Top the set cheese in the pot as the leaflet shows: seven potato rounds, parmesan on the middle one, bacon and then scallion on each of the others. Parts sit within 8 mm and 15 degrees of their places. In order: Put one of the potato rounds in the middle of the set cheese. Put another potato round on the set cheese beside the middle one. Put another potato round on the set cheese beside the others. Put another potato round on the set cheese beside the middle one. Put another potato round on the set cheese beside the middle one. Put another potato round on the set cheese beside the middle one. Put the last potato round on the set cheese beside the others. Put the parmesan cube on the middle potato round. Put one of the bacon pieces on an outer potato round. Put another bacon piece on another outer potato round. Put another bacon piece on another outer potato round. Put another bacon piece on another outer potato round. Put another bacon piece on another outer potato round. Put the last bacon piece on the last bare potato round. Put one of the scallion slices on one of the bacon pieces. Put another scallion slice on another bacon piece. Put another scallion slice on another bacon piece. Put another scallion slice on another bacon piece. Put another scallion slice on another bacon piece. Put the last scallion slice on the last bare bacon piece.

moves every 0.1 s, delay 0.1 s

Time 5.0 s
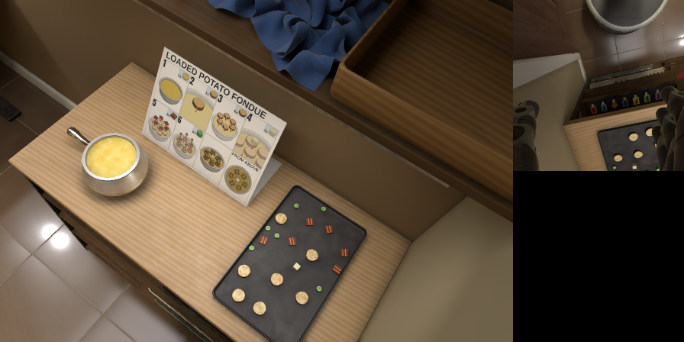C560 R500717241500600500438500578152t500408676i530590678m500590678r470590678e409624211

hold
Ri500503499r500503499
Ri500513494r500513494
Ri500520490r500520490
Ri500528483r500528483
Ri500522485r500522485
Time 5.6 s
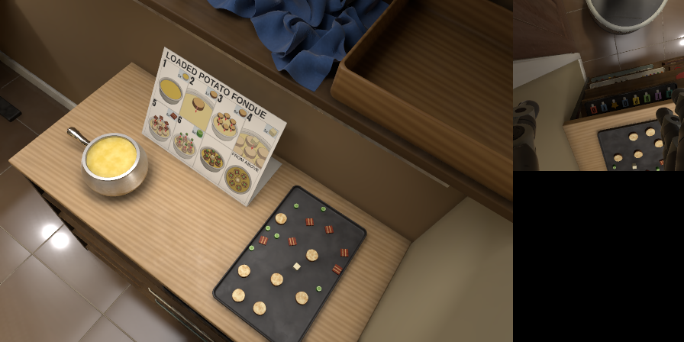C560 R500717241500600500438500578152t500408676i530606671m500590678r470606671e409624211

Ri500512491r500512491
Ri500506495r500506495
Ri500503497r500503497
Rt500501500m500499500
R501502505500502500500t500509500m500491500
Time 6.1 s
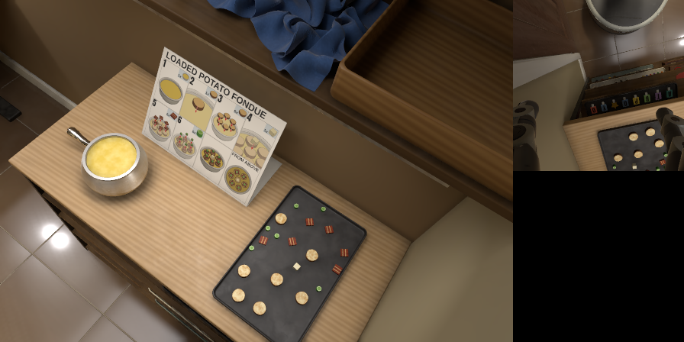C560 R500717241500600500438500578152t500407676i530623658m500590678r470623658e409624211

R502506513500506500500t500512500m500488500
R503511525501510501500t500511499m500489499
R504515535501513501500t500509499m500490499
R506519544501514500500t500508500m500489500
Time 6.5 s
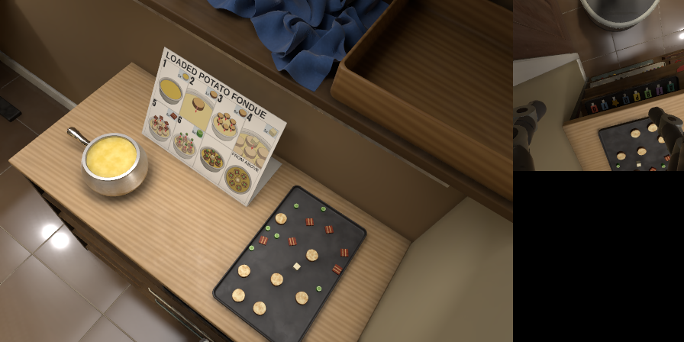C560 R501720247500600501445499584136t500418676i530621660m500578678r470621660e412626213

R507522550501514500500t500507500m500488500
R507523553501515500500t500507500m500488500
R507524554502515500500t500507500m500488500
R507523554502514500500t500507500m500488500
